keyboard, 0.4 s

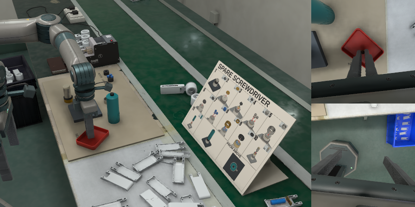R -385 660 713, 0 100 0, 19 0 -98, 128. L -244 855 1059, 0 100 0, 40 0 -92, 10. Base. Camera 897, 0 56 83, 100 0 0

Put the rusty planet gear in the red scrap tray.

L> f10 x2
